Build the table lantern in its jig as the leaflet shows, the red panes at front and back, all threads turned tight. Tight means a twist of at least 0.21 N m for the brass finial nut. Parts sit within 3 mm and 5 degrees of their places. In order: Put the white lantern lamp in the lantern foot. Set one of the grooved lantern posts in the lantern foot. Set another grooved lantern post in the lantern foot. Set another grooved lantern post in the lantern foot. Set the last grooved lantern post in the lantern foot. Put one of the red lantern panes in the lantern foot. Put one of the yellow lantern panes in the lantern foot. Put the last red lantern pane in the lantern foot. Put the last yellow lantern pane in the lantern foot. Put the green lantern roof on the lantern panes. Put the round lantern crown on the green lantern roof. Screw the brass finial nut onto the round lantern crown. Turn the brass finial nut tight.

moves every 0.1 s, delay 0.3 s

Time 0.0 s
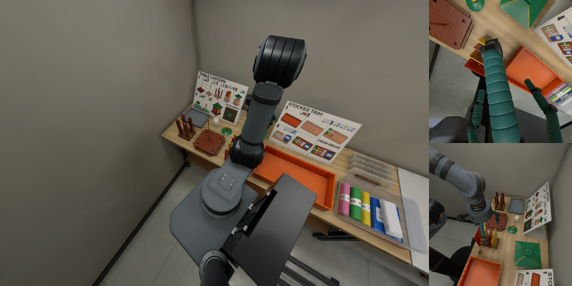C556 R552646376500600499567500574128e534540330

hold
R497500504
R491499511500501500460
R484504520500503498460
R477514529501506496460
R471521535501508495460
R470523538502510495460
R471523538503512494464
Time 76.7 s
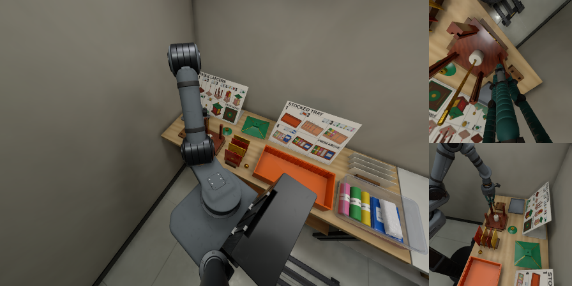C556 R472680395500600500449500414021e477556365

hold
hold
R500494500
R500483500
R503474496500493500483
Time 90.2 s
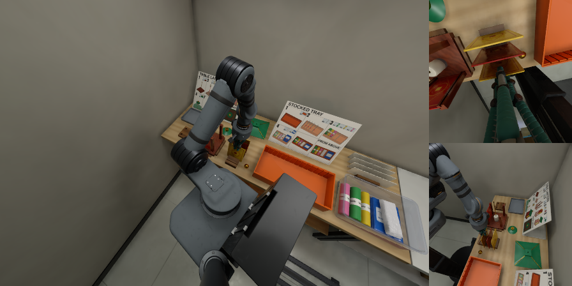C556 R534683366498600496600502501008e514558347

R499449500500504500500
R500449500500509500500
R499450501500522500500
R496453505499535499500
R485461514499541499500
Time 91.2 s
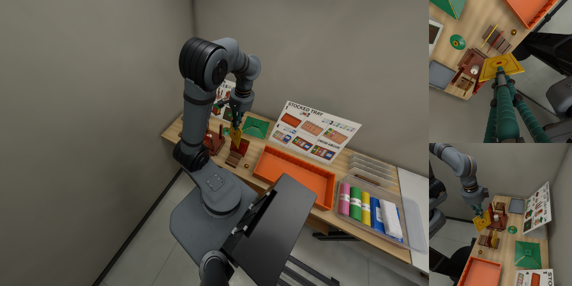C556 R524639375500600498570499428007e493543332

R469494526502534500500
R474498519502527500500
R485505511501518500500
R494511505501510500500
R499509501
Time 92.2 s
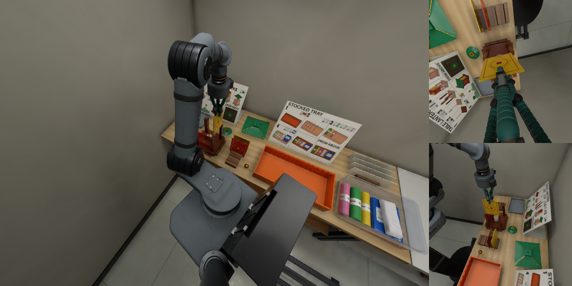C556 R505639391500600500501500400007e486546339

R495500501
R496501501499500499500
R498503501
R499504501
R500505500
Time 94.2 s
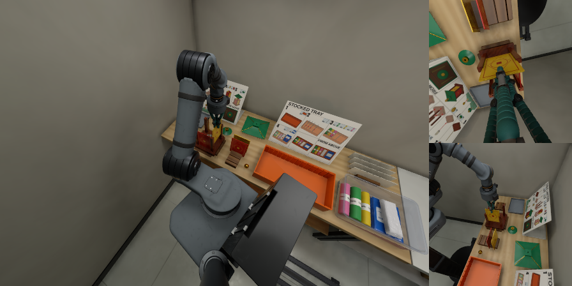C556 R503668391501600499500499400007e488556350

R500514500
R500511499
hold
R500502500
hold
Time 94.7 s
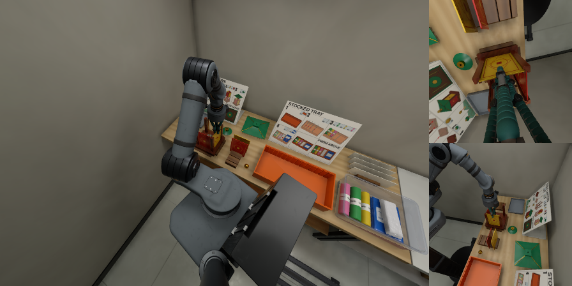C556 R503679391501600499501499400007e489562354

hold
R500501500500500500518
hold
hold
hold
hold
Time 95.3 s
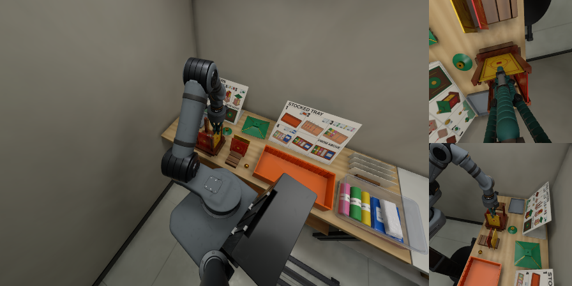C556 R503680391501600499501499400012e489562355

hold
R500493500
R500481500
R504473498500493500500
R511472495500479500500
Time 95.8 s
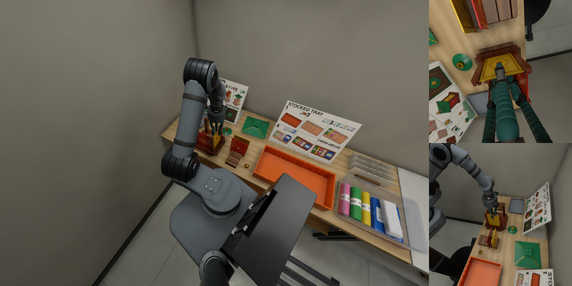C556 R503679391501600499501499400026e489562354

R522479490500467500500
R534491485499459500500
R540499481499456501500
R542501481499455501500
R542501481500454500500
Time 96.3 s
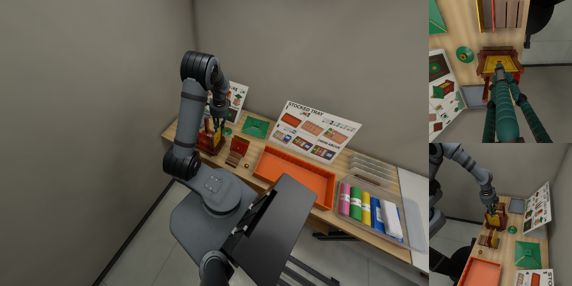C556 R510667388501600500536500407026e493554348

R541501480500454500500
R537504482499458499500
R530510486499463499500
R520514491500472500500
R510516495500483500500
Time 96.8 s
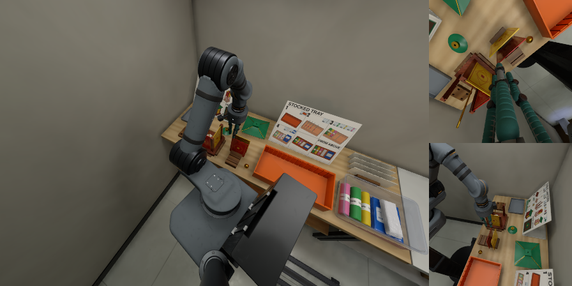C556 R532668378500600501593501464026e507552345

R504512498500491499500
R500506499
hold
R500500500
hold
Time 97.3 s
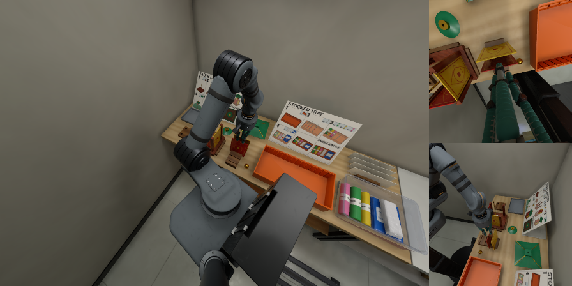C556 R540674374500600500600500501026e513555347

R500505501498500501500
R498515502497501502500
R498522502497501502500
R499522501
R499516500500500500474
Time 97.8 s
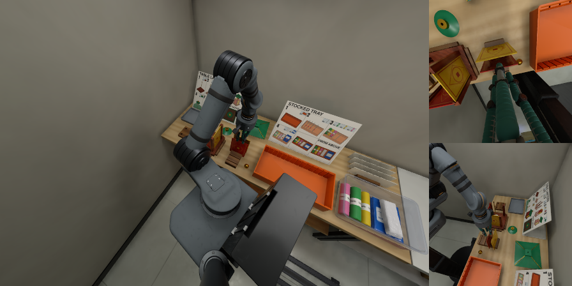C556 R539676374499600499600501501026e515557350

R500508500
R500502500
hold
hold
hold
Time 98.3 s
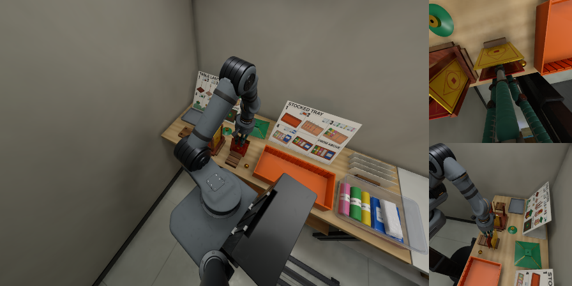C556 R539684375498600497600502500018e517562353

hold
hold
R500488500
R500474500
R500459500
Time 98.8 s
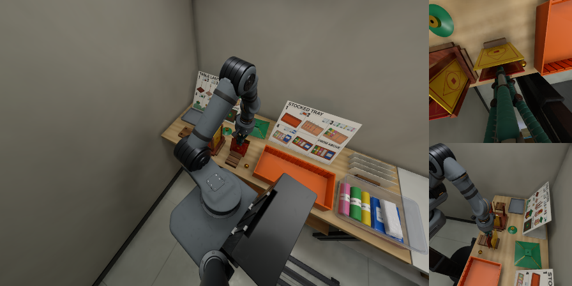C556 R539684375498600497600502500008e517562353

R499451499
R500446500
R500445501500500500500
R497446503
R492448508500500500500
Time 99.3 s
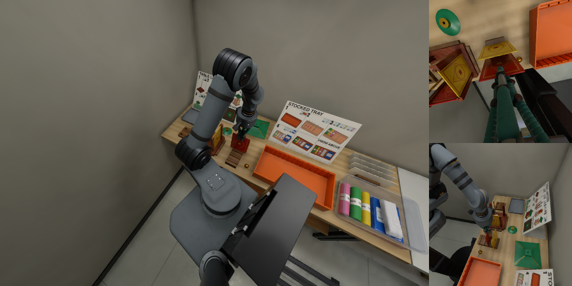C556 R539666375498600497600502500007e509550344

R482459519
R471472531500500500500
R464485538
R461493541501500500500
R461496541
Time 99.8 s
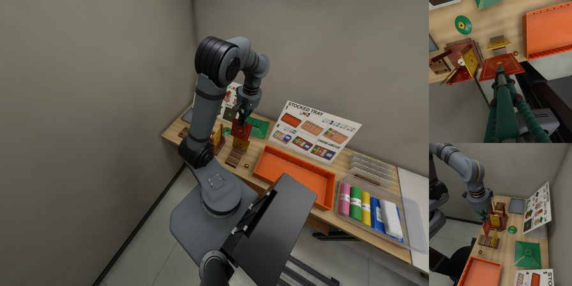C556 R534640380499600498600501500007e500544340

R461497541502499500500
R461497541
R462498539
R466498528e485512516
R472500516
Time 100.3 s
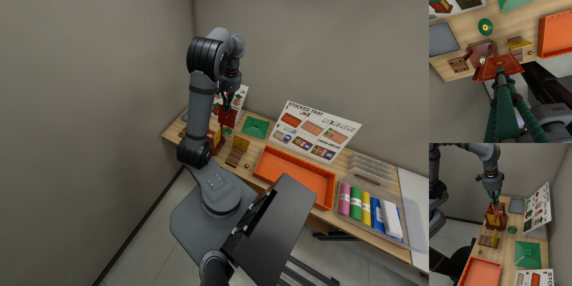C556 R513636402500600498600500501007e493549351

R483506504502500500500
R493511499
R499509498
hold
hold
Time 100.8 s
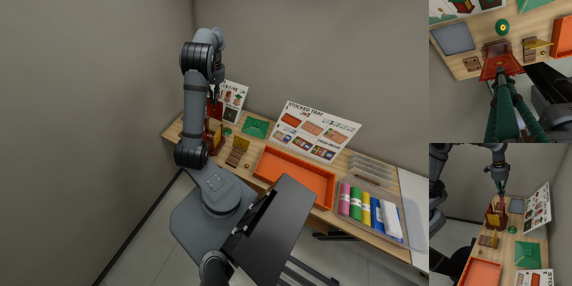C556 R499637412501600500600499501007e488553355

hold
R498501499
R497501498
R497502498
R499502499
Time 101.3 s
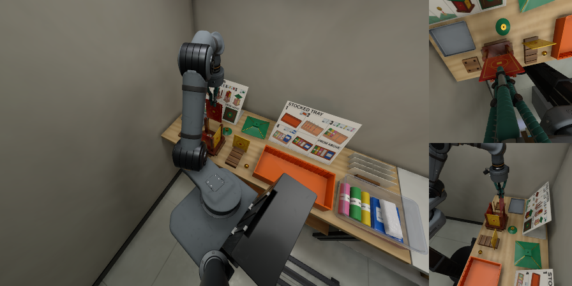C556 R499639411500600500600500501007e487553355

R500504500
R500506500
R500507500
R500506500
R500504500
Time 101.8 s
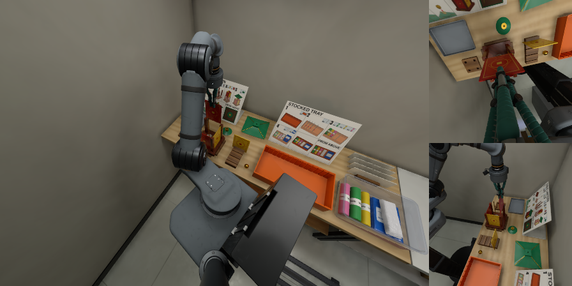C556 R498641411500600500600500501007e486553355

hold
hold
hold
R500511500
R500523500
R500532500
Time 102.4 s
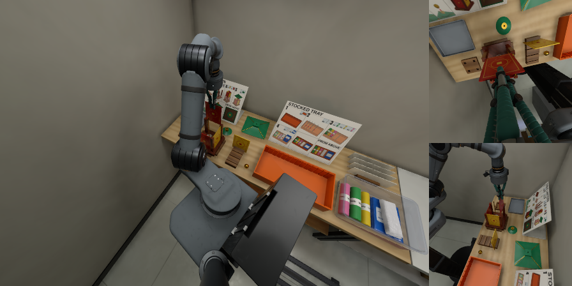C556 R498643411500600500600500501007e487554355

R500536500
R500538500
R501538500
R500537500
R500536500
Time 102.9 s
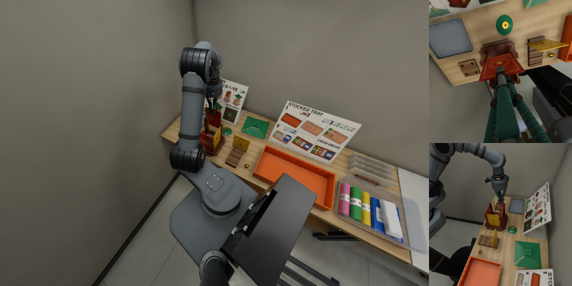C556 R498658411500600499600500501007e487559360

R500529500
R500521500
R500515500
R500511499
hold
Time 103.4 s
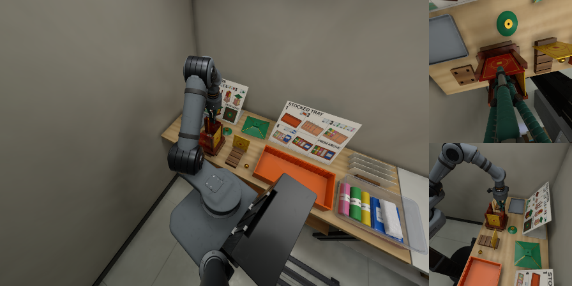C556 R498676411500600500600500501007e488567366

R500501500
hold
hold
R500501500500500500518
hold
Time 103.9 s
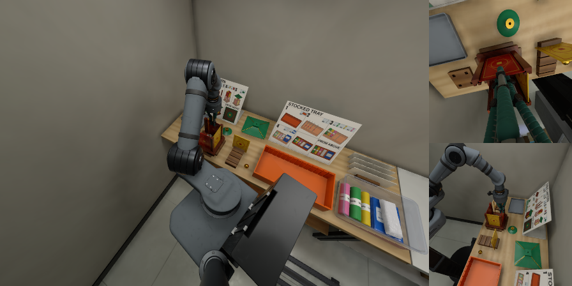C556 R498680411500600500600500501007e488569367

hold
hold
hold
hold
R500493500
R500482500
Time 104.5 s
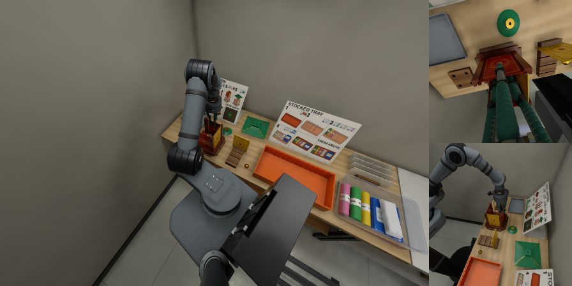C556 R498680411500600500600500501026e488569367

R506473497
R518471489
R532478482
R542490476
R547499473
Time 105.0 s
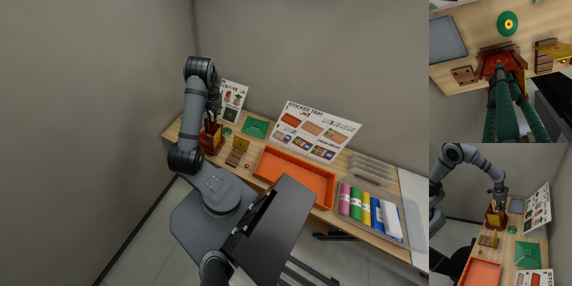C556 R500672410500600500600500501026e489562362

R548501471
R548501471
R548500472
R546503473
R542507475
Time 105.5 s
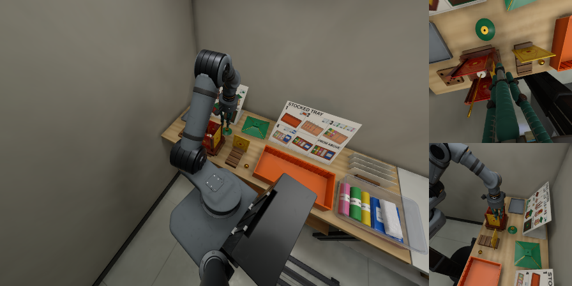C556 R523668396500600501600500501026e503557354

R531513481
R517517490e513510501
R506515497e506510503
R500507500e501504502
Re498501500
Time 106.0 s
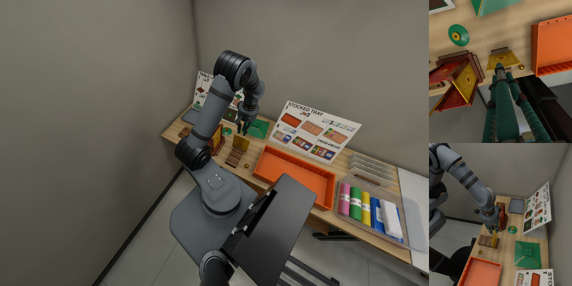C556 R544672384499600500600501501026e515559352

R500500500
hold
hold
R498506498501500499500
R496512495502500499500
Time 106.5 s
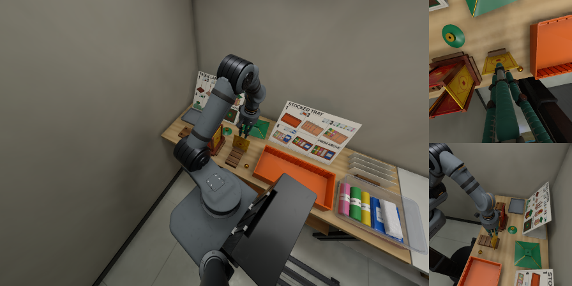C556 R545675383500600500600500501026e515560352

R495516495502501499500
R498516498
R499515500
R500513500500500500474
R500508500
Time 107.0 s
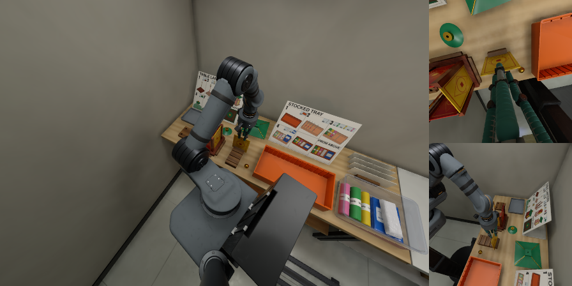C556 R543680382501600502600499500026e516563352

hold
R500500500
hold
hold
hold
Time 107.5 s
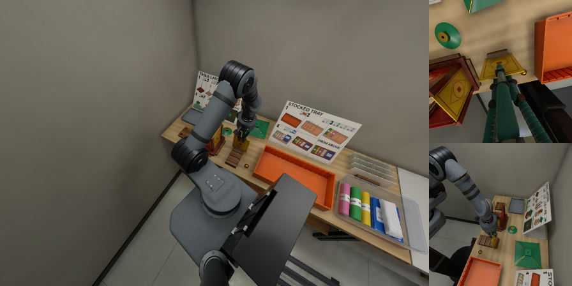C556 R543685382501600502600499500010e517565354

hold
hold
R500488500
R500474500
R500460499
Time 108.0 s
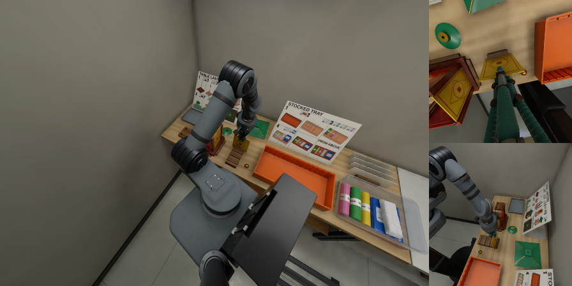C556 R543685382501600503600499500008e517565353

R500452500
R498447501
R496446503
R490448508
R483452514499499500500
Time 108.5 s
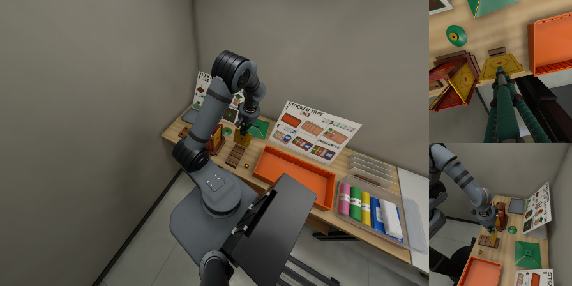C556 R543663382501600503600499500007e510553346

R473461522499494500500
R465471528500488500500
R460482532500479500500
R457490534499471500500
R457496535499466500500
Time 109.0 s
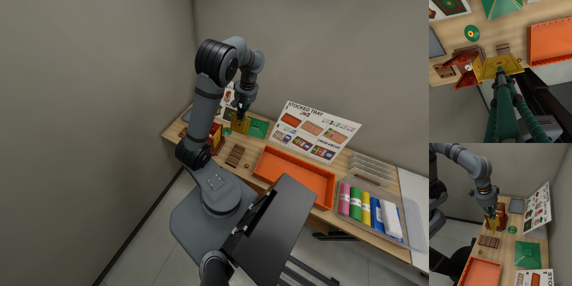C556 R532640391502600502600498509007e499547343

R456498535500462501500
R456498533500460501500
R455498531500459500500
R451498524500459500500
R449498515500461501500
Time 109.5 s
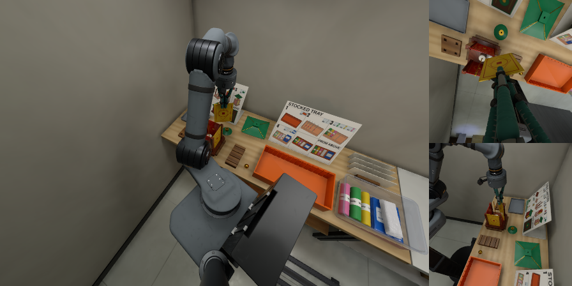C556 R509637409501600501574499567007e492550353

R449497499500464501500
R453497484500469501500
R466498476500477501500
R482500476500485500500
R496506484499493500500e493497488
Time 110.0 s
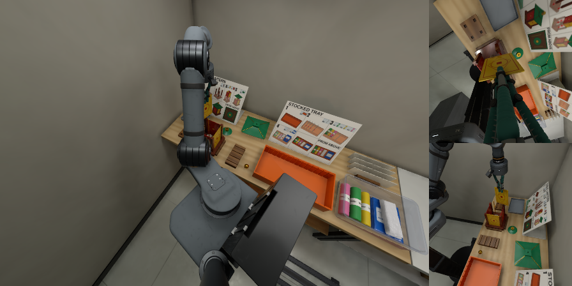C556 R483636413500600500513500599007e482550355

R502512494
R502510499
hold
hold
hold
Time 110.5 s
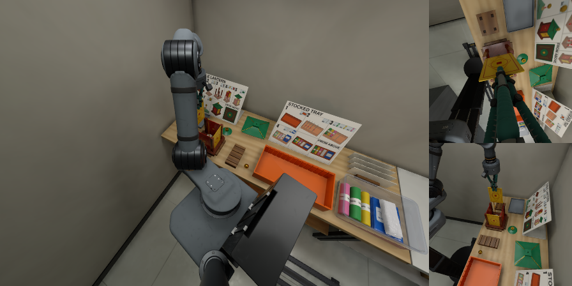C556 R478639406500600499499501600007e478549350

hold
R501501500
R502501499
R502501499
R501502500
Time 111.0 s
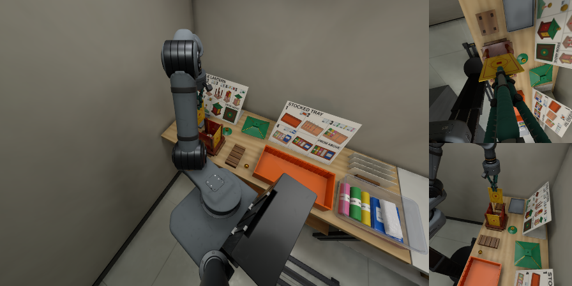C556 R479639406500600500499500600007e478549350

R500504500
R499505500
R500507500
R500507500
R500504500
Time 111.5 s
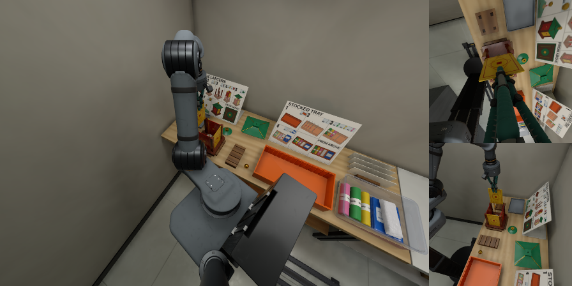C556 R479641406500600500500500600007e478549350

R500501500
hold
hold
R500511500
R500523500
R500532501
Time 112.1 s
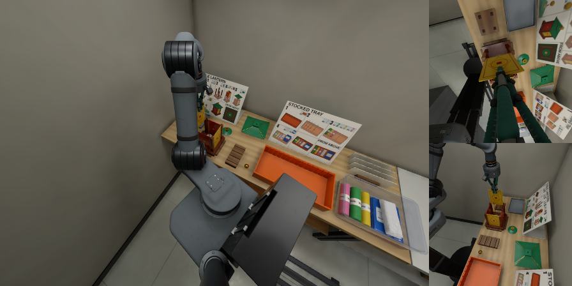C556 R479643406500600500500500600007e478549350

R500536500
R500538500
R500538500
R500537500
R501536500
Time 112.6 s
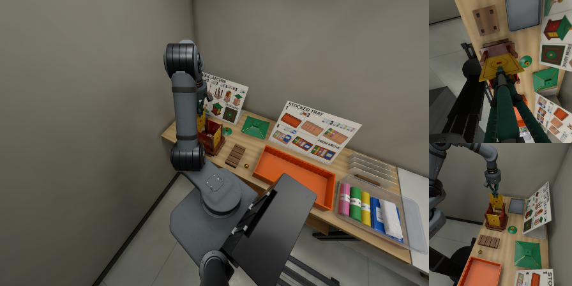C556 R479658406500600499500501600007e478555356

R500529500
R500521499
R500515499
R500511500
R500505500
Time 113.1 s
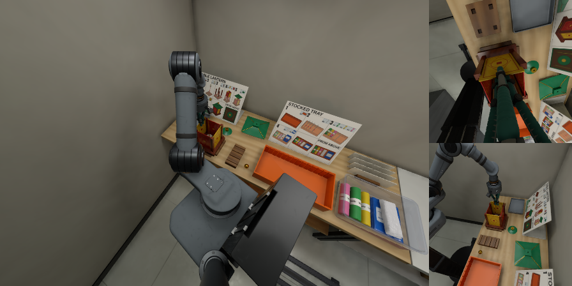C556 R479676406500600499499501600007e477562363

hold
R500501500
hold
R500501500500500500518
hold
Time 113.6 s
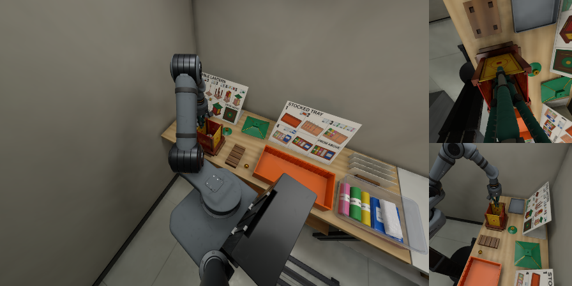C556 R479680406500600500499500600007e477564365

R500501500
hold
hold
hold
R500498500
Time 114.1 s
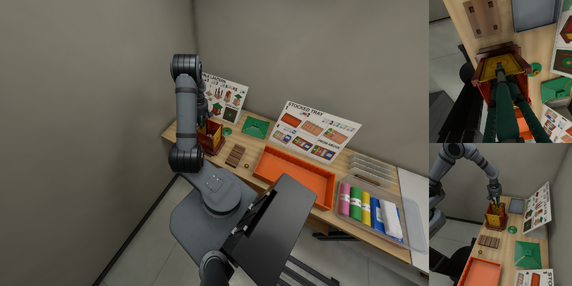C556 R479680406500600500500500600025e477564365

R500488500
R500474500
R500460500
R500450499
R500445499
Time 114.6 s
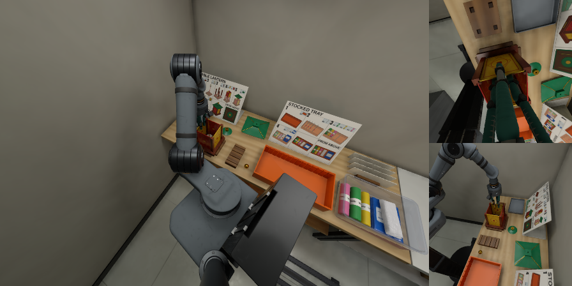C556 R479676406500600500500500600026e477561362

R502445500
R509449502
R519458505499500500540
R534482509499502500540
R546506512500504500540
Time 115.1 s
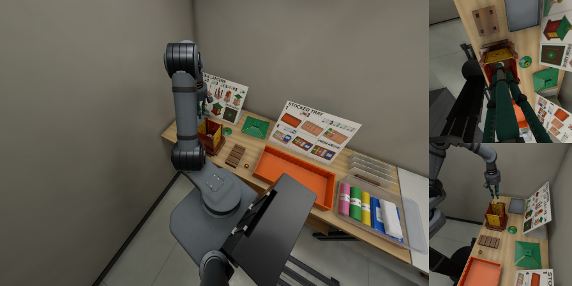C556 R480649406500600501499499600026e479550351

R553518513500505500540e525511518
R553520512500506500535
R552520512501507500500
R552520512501507499500
R553520513502508499500
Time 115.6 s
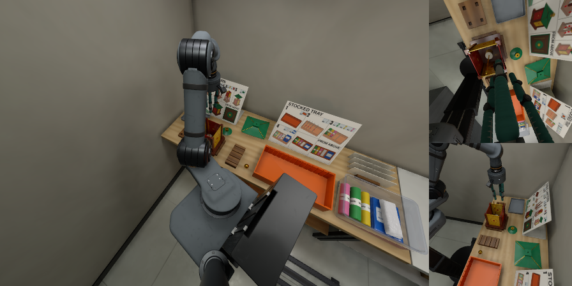C556 R501646411500600500505500600053e491552358

R552520513502508499500
R551519512502508499500
R551519513502508499500
R551520513502508499500
R551520512502508500500
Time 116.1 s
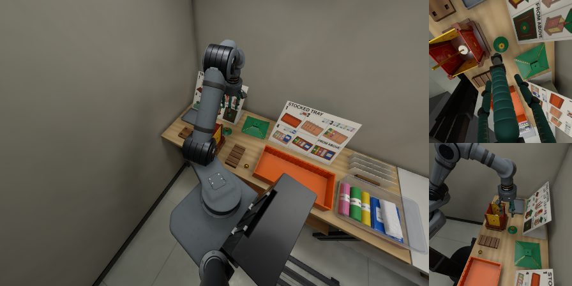C556 R529657418501600501520498598074e509560367

R551520512502508500500
R552519513502507499500
R551519513502506499500
R549521513502505500500
R543529511502504500500
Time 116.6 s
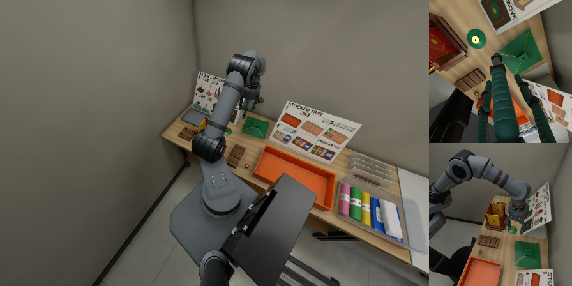C556 R557668424501600503534497594074e530573376

R533537508
R517543506501501499500
R505545503
R499538502
R498526501
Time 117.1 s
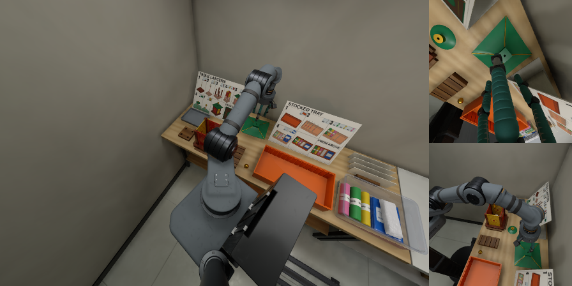C556 R579683429501600504541496591074e546592381

R499513501
hold
hold
hold
R500510501
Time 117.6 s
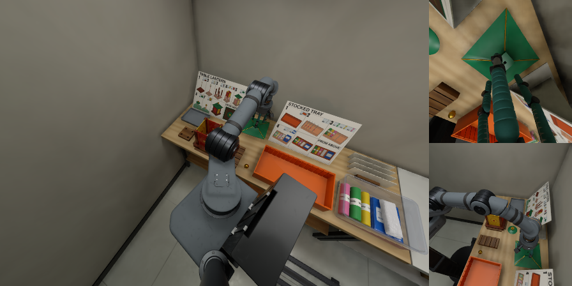C556 R579698429502600504541495591074e547599383

R501519501e501518502
R501522501
R501518501500500500467
R501511500
R500504500
